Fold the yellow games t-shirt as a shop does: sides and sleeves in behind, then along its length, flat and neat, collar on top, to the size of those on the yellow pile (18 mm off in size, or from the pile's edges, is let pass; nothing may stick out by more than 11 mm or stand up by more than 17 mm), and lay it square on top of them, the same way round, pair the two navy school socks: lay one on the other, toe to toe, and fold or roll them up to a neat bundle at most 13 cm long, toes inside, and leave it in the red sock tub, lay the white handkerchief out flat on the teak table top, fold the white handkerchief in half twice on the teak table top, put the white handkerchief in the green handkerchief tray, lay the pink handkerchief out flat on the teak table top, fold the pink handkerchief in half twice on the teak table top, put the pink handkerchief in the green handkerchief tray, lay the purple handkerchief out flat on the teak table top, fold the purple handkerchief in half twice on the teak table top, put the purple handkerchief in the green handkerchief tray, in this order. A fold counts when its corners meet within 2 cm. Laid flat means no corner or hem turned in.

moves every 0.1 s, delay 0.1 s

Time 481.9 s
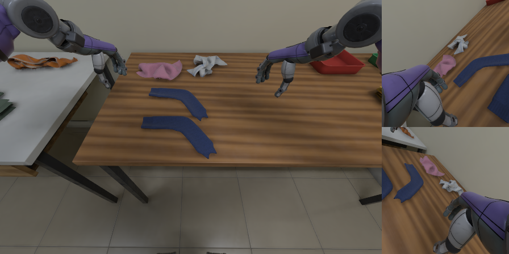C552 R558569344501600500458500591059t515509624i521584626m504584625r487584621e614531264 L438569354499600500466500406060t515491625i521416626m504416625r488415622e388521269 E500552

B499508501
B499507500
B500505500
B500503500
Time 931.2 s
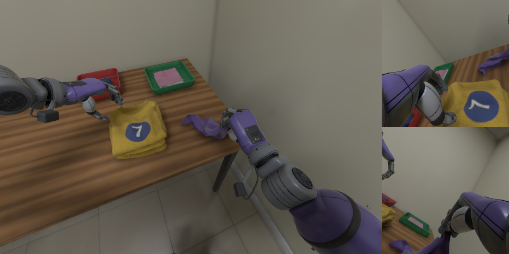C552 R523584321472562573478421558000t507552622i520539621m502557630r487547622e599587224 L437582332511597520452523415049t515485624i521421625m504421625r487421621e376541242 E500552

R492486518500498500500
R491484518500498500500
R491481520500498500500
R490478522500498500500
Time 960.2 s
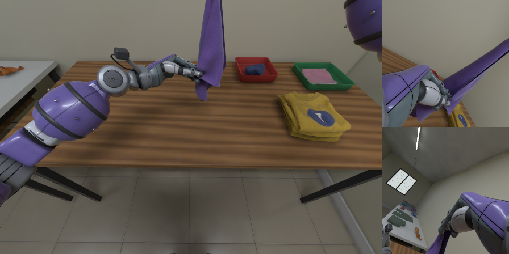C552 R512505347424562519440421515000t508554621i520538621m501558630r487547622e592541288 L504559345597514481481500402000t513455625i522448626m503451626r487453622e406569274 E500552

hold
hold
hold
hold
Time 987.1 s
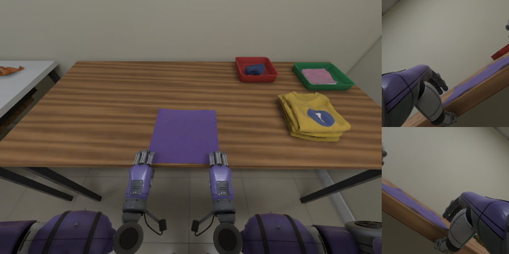C552 R518625305500563578500422563050t515515625i521579625m504579625r487579621e590590246 L464624306500562579500579438051t515486625i521421625m504421625r487419622e397580247 E500552

hold
R501504502501500500500 L500506501
R503508503 L500511503501500500500
R503510502 L500512503
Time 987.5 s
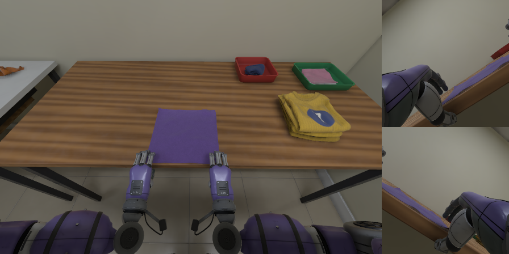C552 R519626306501562579501421562050t515515625i521579625m504579625r487579621e589591246 L464626306500562579500579438051t515486625i521421625m504421625r487419622e397580247 E500552

R501510501 L500510501
R500508500 L500508500
R499506500 L500506500
R500503498 L500504499
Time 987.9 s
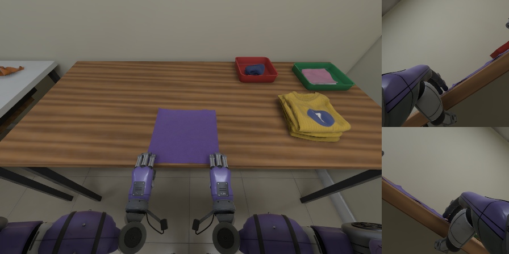C552 R519630306501562579501421562050t515515625i521579625m504579625r487579621e589591245 L464630307500561579500579439051t515486625i521421625m504421625r487419622e399582247 E500552

R500501497t500502500i500497500m500498500r500498500 L500502497t500497500i500503500m500503500r500503500
R500499496t501505499i500497500m500499500r500495500 L500500496t500494500m500502500r500506500
R500498496t501515498i500492499m500496500 L500499496t501483497i500510499m500505499
R501498497t500503500i500496500m500496500 L500498496t500497500i500504500m500504500
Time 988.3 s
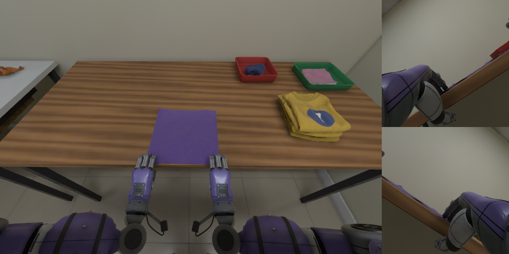C552 R519630305501562579501421562045t515518624i521578625m504578625r487576621e588592245 L464630306500561579500579439047t515482625i521421626m504421625r487423622e399583246 E500552

R501498498t500502500i500497500m500499500r500497500 L500498497t500498500i500505500m500505500r500504500
R500498498t501514497i500489498m500495499r500496500 L500499498i500499500m500504500
R500498498t500502500i500496500m500496500r500496500 L500498498t500498500m500505500r500506500
R500498498t499500501i500496501r500496500 L500498498t500497500m500505500
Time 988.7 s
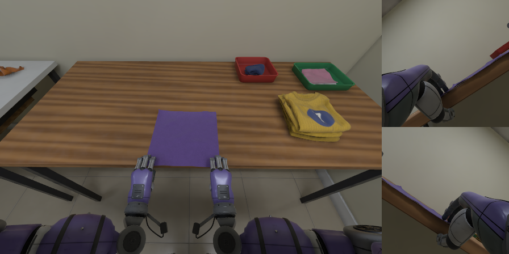C552 R519629304501562579501421562028t516530623i521571625m504574624r487572621e589591244 L464629305500561579500579439038t515478624i521424625m504425625r487428622e399582246 E500552

R500498498t499497502i500497501m500497501r500495500 L500497498t500497500m500505500r500506499
R500497499i500495500m500496501 L500498498t500497500m500505500
R500497499t500504500i500493499m500496500r500495500 L500498499t500497500m500505500r500505500
R501497499t500504500i500494500m500495500 L500498499t500497500m500506500
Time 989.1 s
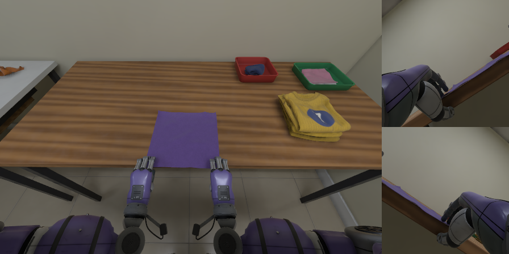C552 R519628303501562579500421562026t515527624i521568626m504569626r487567621e590591244 L464628304500561579500579439033t515474624i521423625m504430626r487433621e398582245 E500552

R501498498t500504500i500494500m500495500r500495500e502498503 L500497498t500497500m500506499r500505500
R500498498t500504500i500494500m500495500r500495500 L501497498t500497500m500506499r500506500
R500498499t500504500i500493499m500495500r500495500 L501498498t499497500m500506499r500506500
R500498499t500504500i500493499m500495500r500495500 L500498499t499497500m500505500r500506500
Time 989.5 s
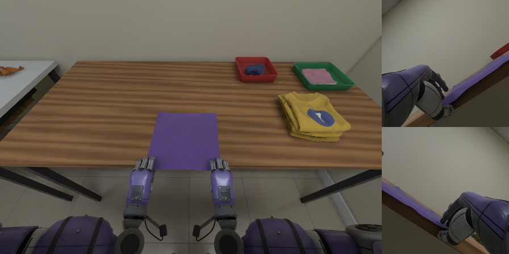C552 R519627303501562579501421562015t515532624i521562626m504563625r487561622e590591244 L464627303500561579500579439026t516471624i521423625m504436625r487439622e398582245 E500552

R500498500t500504500i500493499m500495500r500495500 L500498500t500497500m500505500r500507499
R500498501t500504500i500494500m500495500r500495500 L500498501t500497500m500505500r500507499
R500498501t500505500i500494500m500495500r500495500 L500498502t500497500m500506500r501507499
Rt500505500i499493500m500494500r500495500 Lt500497500m500506500r501506500
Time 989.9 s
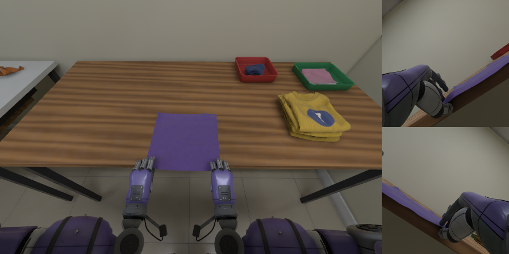C552 R519626303501562579501421562005t515537624i522557626m504557626r487554622e590591244 L464626303500561579500579439020t515467624i521423625m504441626r487445622e397582245 E500552

Rt500505500i499492499m500494500r500495500 Lt500496500m500506499r501506500
Rt500507500i500491498m500493499r500495500 Lm500507499r500506499
Rt500509499i500495499 L500502500t500496500m500507499r500503499
Rt501518494i499488496m500493497 Lt500496500m500502499
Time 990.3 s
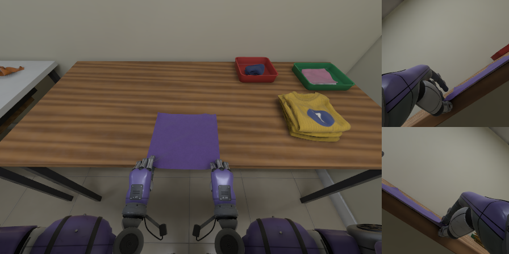C552 R519625303501561579501421561002t515537626i522553627m504554627r487549622e590591245 L464625303500561579499579439015t515464624i521423625m504445627r487449623e397581245 E500552

Rt503534483i497478490m501487493 Lt500496500
R500502501t506547471i496469484m501482490 Lt500496500
Rt506547471i496470484 Lt500496500
Rt507547470i496470483 Lt500495500
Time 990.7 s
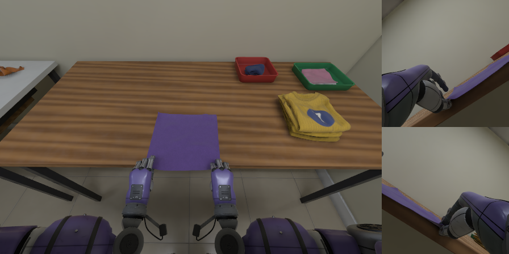C552 R519625303501561579501421561000t514540625i521551626m505555627r487547622e590590245 L464625303500561579499579439010t515459624i521423625m503445626r487449623e397581245 E500552

R500500501500500500500t507545473i497472485m500482491 L500500501500500500500
Rt509545473i496473485 Lt500496500
Rt510545472m501480490 Lt501493497i500504500m501504498r501491499
Ri496473485 L500501501i500505500
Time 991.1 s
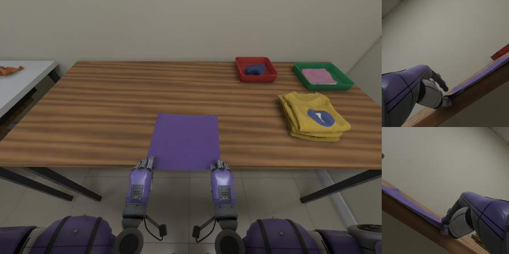C552 R519624302500561579501421561000t511541624i521549625m502556627r487547622e591590244 L464625303500561579499579439007t515456625i521423625m504445626r487450622e397581245 E500552

Lt500491497i500506499m500506498r500495500
Rt510545472 Lt500492498
Ri496474485 Lr500501500
Lm501506498r500501499
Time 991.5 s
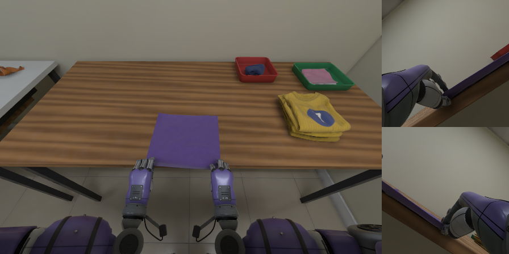C552 R519624302500561579500421561000t511543624i522548625m501556627r487547622e591590245 L464625303500561579499579439002t515455625i521429624m503446626r487443622e397581245 E500552

Lt500492497
Lt500490496i500502500m501507497r500501500
Lt500489496i500503500m501508497
R500502499 L500500500t500488496i500503500
R500501498 L500499500t500488496i500503500r500501500
L499499500t500487495m500509496r500502499
